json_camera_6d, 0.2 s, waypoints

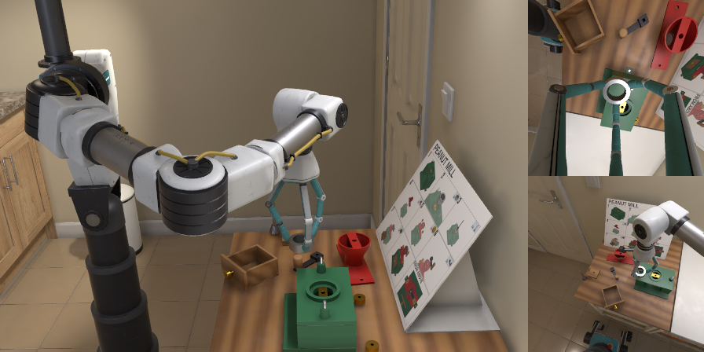R 80 135 1237, 6 92 40, 95 7 -31, 49, tips 0 -29 199, 27 16 200, -28 16 200. Camera 779, -6 -92 -40
{"arm": {"position": [0.080, 0.135, 1.237], "rotation": [0.315, -0.396, 0.863, 0.947, 0.074, -0.311], "gripper": 0.049, "thumb": [0.000, -0.029, 0.199], "index": [0.027, 0.016, 0.200], "middle": [-0.028, 0.016, 0.200]}}

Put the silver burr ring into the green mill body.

{"arm": {"position": [0.106, 0.158, 1.186], "rotation": [0.413, -0.383, 0.826, 0.909, 0.110, -0.403], "gripper": 0.034, "thumb": [0.000, -0.009, 0.194], "index": [0.001, 0.001, 0.191], "middle": [-0.001, -0.001, 0.191]}}
